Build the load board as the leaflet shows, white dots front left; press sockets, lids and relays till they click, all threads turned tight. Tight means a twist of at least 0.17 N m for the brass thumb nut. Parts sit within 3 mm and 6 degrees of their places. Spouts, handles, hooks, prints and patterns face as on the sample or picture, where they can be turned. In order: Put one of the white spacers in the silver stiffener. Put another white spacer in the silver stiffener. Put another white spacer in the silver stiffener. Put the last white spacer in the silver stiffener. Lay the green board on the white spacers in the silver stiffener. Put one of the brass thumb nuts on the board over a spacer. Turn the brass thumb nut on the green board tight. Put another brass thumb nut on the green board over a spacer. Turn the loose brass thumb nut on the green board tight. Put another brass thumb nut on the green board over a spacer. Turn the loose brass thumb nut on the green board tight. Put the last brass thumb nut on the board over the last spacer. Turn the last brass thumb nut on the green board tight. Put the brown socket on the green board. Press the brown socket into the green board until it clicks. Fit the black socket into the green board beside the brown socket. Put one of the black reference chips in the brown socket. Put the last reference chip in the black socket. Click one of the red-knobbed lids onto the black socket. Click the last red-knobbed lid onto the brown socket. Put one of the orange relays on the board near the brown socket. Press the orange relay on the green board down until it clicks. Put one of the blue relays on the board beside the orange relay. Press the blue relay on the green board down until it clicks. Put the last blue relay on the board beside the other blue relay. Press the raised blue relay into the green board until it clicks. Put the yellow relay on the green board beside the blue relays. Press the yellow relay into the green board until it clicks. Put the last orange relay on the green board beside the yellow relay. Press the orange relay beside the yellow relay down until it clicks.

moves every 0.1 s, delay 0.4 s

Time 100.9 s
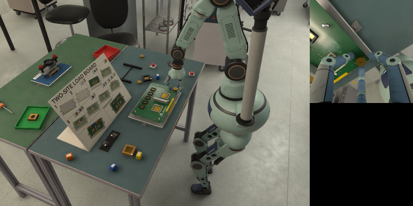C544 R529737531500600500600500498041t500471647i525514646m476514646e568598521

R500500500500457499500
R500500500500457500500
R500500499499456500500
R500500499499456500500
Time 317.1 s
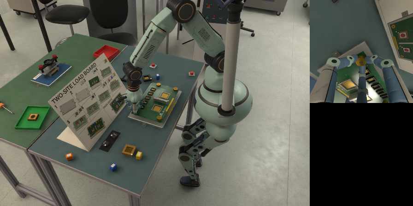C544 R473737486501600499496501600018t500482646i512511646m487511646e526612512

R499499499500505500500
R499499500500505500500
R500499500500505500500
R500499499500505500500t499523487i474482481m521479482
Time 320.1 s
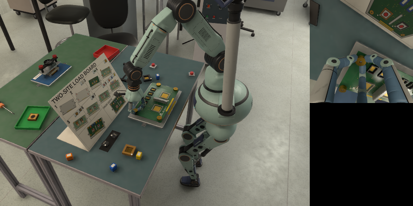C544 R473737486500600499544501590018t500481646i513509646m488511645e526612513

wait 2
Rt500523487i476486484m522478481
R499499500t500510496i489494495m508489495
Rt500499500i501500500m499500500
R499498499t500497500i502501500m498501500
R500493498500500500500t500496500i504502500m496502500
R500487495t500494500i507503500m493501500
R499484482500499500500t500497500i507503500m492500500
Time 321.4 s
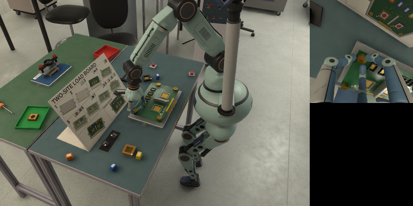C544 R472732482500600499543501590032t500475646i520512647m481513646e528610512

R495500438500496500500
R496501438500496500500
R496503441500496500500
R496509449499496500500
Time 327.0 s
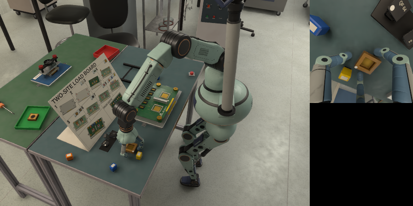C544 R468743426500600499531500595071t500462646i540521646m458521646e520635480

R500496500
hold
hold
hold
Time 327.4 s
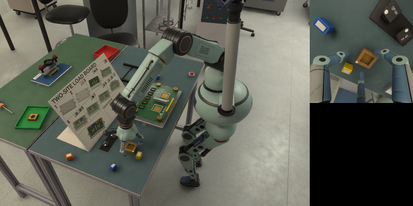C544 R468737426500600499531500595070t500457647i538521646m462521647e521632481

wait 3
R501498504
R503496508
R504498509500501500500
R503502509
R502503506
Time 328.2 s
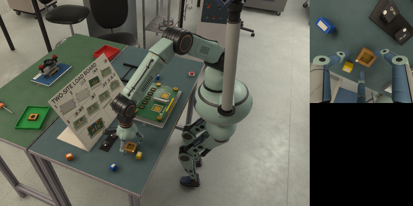C544 R468736427501600499531500595070t500457647i538521646m462521647e521632482

hold
hold
hold
hold
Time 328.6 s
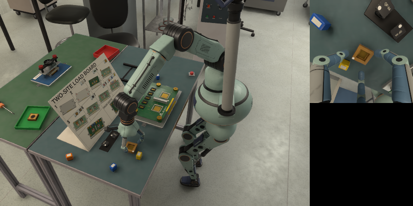C544 R470736430500600499531500595070t500457647i538521646m462521647e522629484

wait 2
R500504500
R500509500
R499513500
R499515500t500505500i496498500m505498500
R500514500
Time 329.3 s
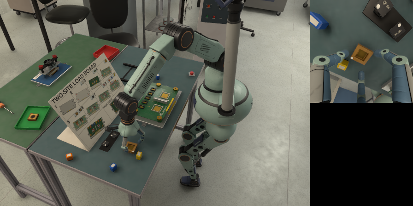C544 R470736431500600499531500595070t500457647i538521646m462521647e522630483

R501510500t500505500i496498500m505498500
R500505500t500505500i496498500m505497500
R500502500t500505500i496498500m504497500
Rt500505500i499500500m500499500
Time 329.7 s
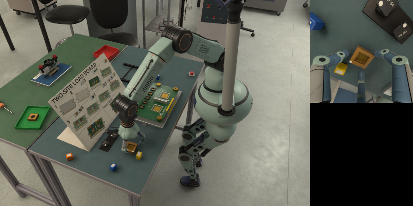C544 R470742431501600500531500595066t500460647i536520646m464521647e520633482

Rt500505500i500501500
Rt500505500
Rt500512496i483490495m518490494
Rt500523490i467480484m535481483
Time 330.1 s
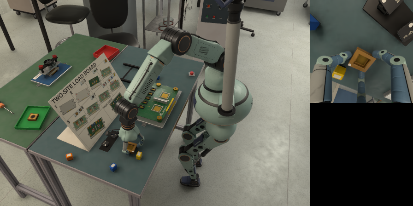C544 R470744431501600500531500595057t500466647i533519647m468518647e520633482

Rt500531483i457475472m544476471
Ri457477473m542478472
Rt500522488i456483474m543483473
Rt500507497i454491475m545490474
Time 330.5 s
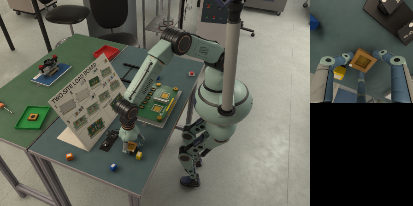C544 R470744431501600499531500595050t500472646i532517646m470516646e520633482

Ri454492474m545490473
Rt500506497i454493474m545491473
Rt500506497i454494475m545492474
Rt500505498i455495476m544493475
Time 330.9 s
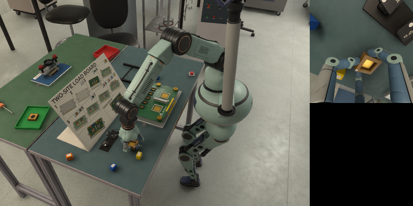C544 R470744431501600500531500595033t500488639i531506644m471507644e520633482

Rt500504498i455495476
Rt500503499i455496476m545494475
Rt500502499i454496476
Ri454496475m546495474
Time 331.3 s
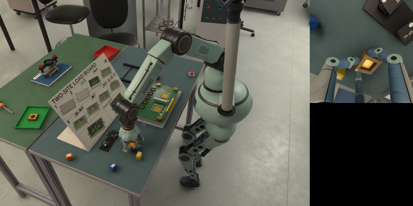C544 R470744431501600500531500595034t500488639i531507644m470507644e520633482

Rt500501500
Rt500500501i454496475m546496474
Rt500499500i453496474m547496473
Rt500499500i453497474
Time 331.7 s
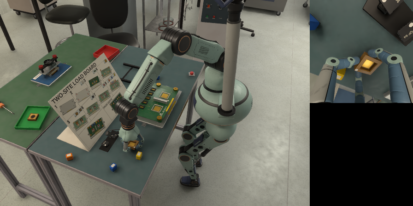C544 R470744431500600500531500595034t500487640i531508644m470507644e520633482

Rt500499500i461495481m540495480
R500499500i487497496m513497496
Ri501500500m499501500
R500499499t500498500i502501500m498502500
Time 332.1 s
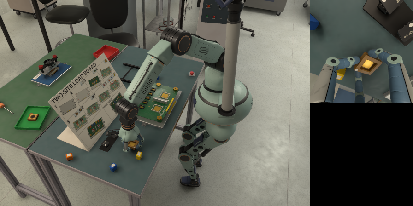C544 R470744431501600499531500595035t500486641i531509644m470507644e520633482

Rt500495500i503503500m497503500
Rt500478504i511511501m489511501
R500499501t500477505i512515502m487513502
R500496501t500480505i506511502m495512502
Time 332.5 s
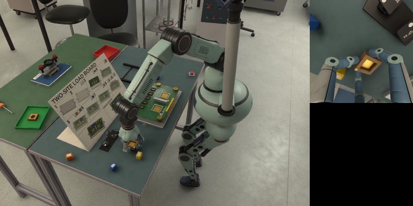C544 R470744431500600499531500595038t500486641i533509644m468507644e520633482

R500493500t500490502i497504501m502505501
R500488500t500495501m505502500
R500484500t500497500
R500486500
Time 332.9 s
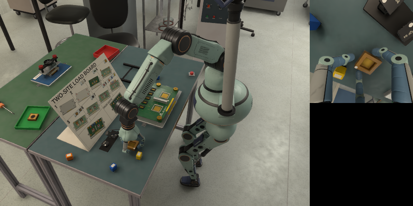C544 R470744431501600499531500595069t500465645i542520646m458518646e520633482

R500491500
R500495500
hold
hold
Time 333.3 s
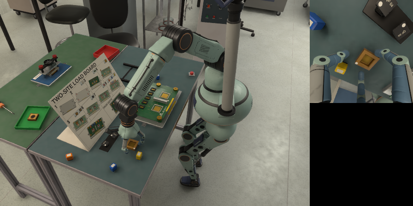C544 R470738431500600499531501595071t500457646i538522647m462522646e522630483

hold
hold
hold
hold
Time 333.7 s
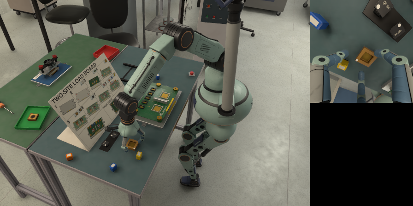C544 R470736431501600499531500595071t500457646i538522647m462522646e522629484

R501498504500501500500
R502496508500502500500
R503499510500503500500
R504503509
R502503505
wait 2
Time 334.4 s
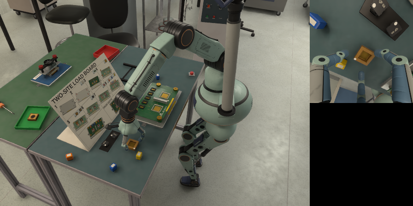C544 R471736433500600499534500594071t500457646i538522647m462522646e523627485

hold
hold
R500500500500501500500
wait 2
R500504500
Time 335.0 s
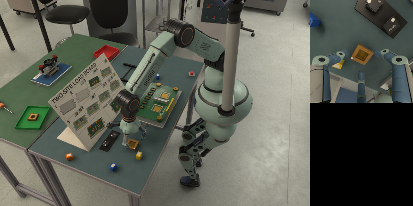C544 R471736435501600499534500594071t500457646i538522647m462522646e523627486

R500509500
R500513500
R500515500t500505500i495498500m504498500
R500514500500501500500
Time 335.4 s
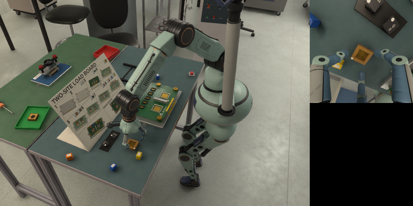C544 R471736435500600499535500594071t500457646i538522647m462522646e523627486

R500510501i495498500m504498500
R500505500t500505500i496497500m504498500
R500502500i496497500m504498500
Rt500504500i495497500m504498500
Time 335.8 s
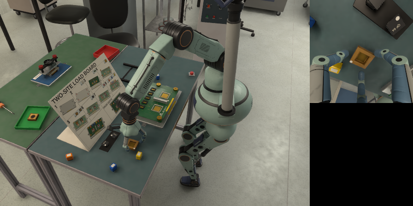C544 R471742435501600500536500593067t500459646i536521647m464521646e521630484

Rt500504500i500500499m499500500
Rt500504500m499501500
Rt500504500i500501500
R500500500t500506499i490495498m510495498
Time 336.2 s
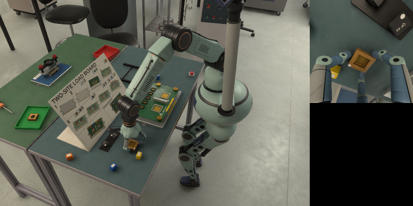C544 R471744435501600500536500593058t500465646i532518647m467519647e521631484

Rt500518493i473485489m527484489
Rt500529485i460477476m540477477
Rt500531483i458477473m542477474
Ri459479474
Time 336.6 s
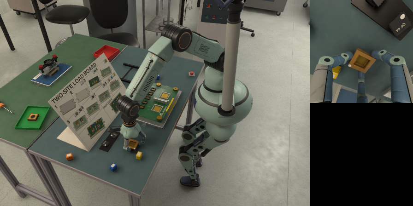C544 R471744435501600500536500593056t500469646i533519646m466520647e521631484

Rt500512494i457488475m544488475
Rt500504499i456493475m546490474
Ri455493474m546490473
R500499500i455494473m545491474
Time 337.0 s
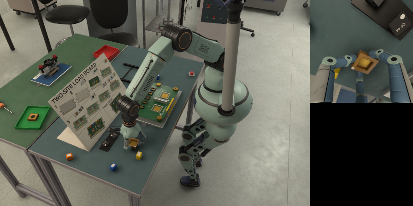C544 R471744435501600500536500593033t500489637i529505643m468507644e521630484

R500494500t500504498i455495474m545492475
R500487501t500503499i455496475
R503475506t500502499i455497475m545492475
R507466513t500501500
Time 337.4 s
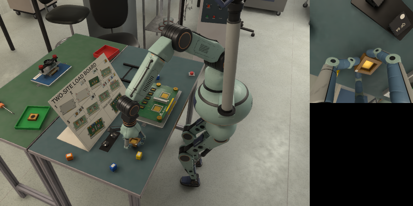C544 R471744435501600500536500593033t500488639i529504644m469508644e521630484

R514468526i455498475m545493475
R520477539t500500501i454498475
R525487547501501499500t500499501i454498474
R527495551t500498501i454499474m546494475
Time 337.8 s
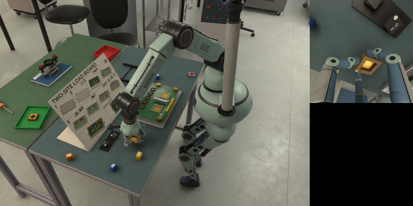C544 R472736437500600499536500593033t500488639i529505644m469508644e524624488

R528499553501501500500
R528500553t500498501i453499474
R528501552500501499500t500513491i461488477m541486477
R527502551t500513491
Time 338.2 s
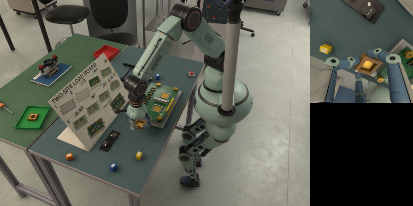C544 R483728457500600500537500593034t500487640i529506644m469508644e533610502

R524505545501501499500t500511493
R520508537t500508495i459490477
R513510525501501500500i459491477
R506510512
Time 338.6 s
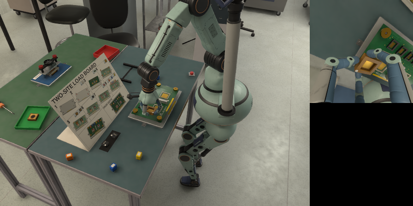C544 R495728480500600499538501592033t500489638i529504643m469508644e542601515

R502507504
Ri459492477
hold
hold
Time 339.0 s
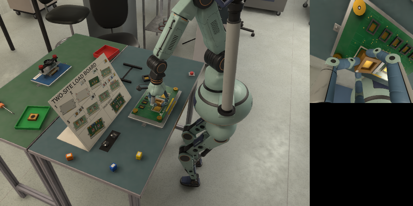C544 R501732492500600499540500592033t500489638i529504643m469507644e545600519

Rt500508496
hold
Rm542488476
Ri458493476
hold
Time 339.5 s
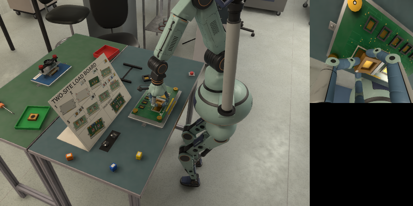C544 R502733492500600500540500592033t500489638i529504643m468507644e544600519

hold
R499501498503500498500
R498501495507500496500
R497502493510500495500i458493476
R496502492511500495500
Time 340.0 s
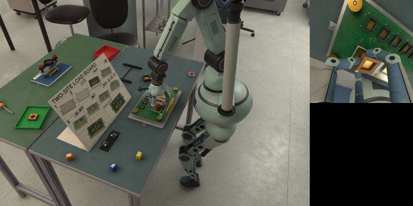C544 R502733492500600500540500592033t500489639i529504643m468507644e544600519

R497503493512500494500
R497504493512500495500i458494476
R497505495508500497500
R499506498503500498500
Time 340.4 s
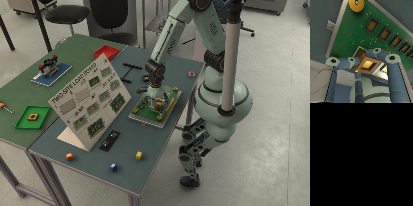C544 R501733490506599511539487591033t500489639i529504644m468507644e539603513

R500504500501500499500t500507496
Rm543489476
Ri457493476
hold
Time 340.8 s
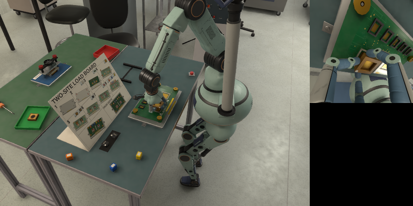C544 R500735488513596525538472588033t500489639i529505644m468507644e534608507

Rm543489475
Ri457493475
hold
Rt500506496
hold
Rt500506497
hold
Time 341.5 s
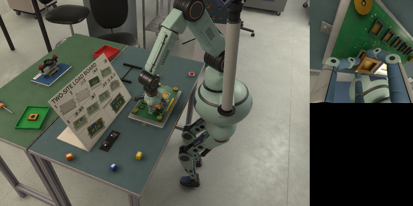C544 R500736488513596525538471588033t500488639i529504644m468507644e533608506

R500502499m544489475
R500504499499499500500i457494475
R500504499
R500504500
R500504500
R500504500
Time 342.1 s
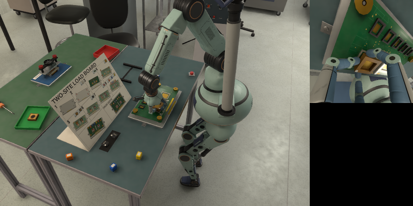C544 R500737488513596525537472588033t500488639i529504644m468507644e533608506

R500503500t500506497
R500503500m544489474
hold
Rt500505497
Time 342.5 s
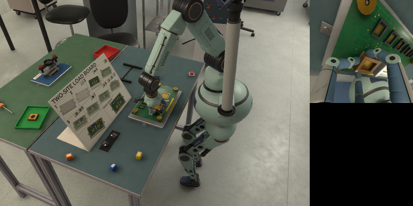C544 R500738488513596525537472589033t500488639i529505644m468507644e532609506

Ri456494474
hold
R500503500t500505498i456494475
R500504500i457494475
R500505500t500504498
R500507500m544490475
R500508500i457494476
R500507500500500500500t500510493i461489478m541487477
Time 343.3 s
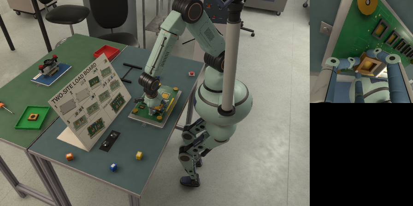C544 R500739488513596525537472589033t500489639i529505644m468507644e532610505

hold
Rt500509494
hold
Rt500506497i471488486m531487485
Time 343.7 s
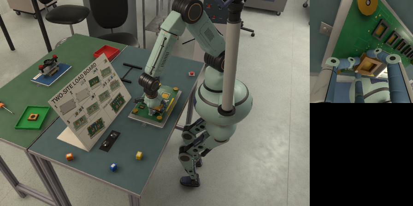C544 R500739488513596525537472589033t500489639i529505643m468507644e532610505

R500504500t500502499i489497497m512496497
R500501500t500499500i500500501m500501500
R500501500t500497500i502502500m498503500
Rt500495500i503502500m497503500
Rt500477506i510510502m491509501
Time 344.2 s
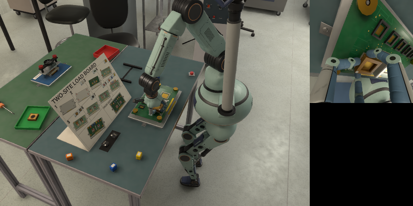C544 R500739488512596525537472588033t500489638i529505643m467506644e532610505

R500500501t500476507i511515503m490511502
R500500500t500474508i512516503m497512502
R500501499t500473508i500508501m504506501
R499500498t500471508i496502501m507502501
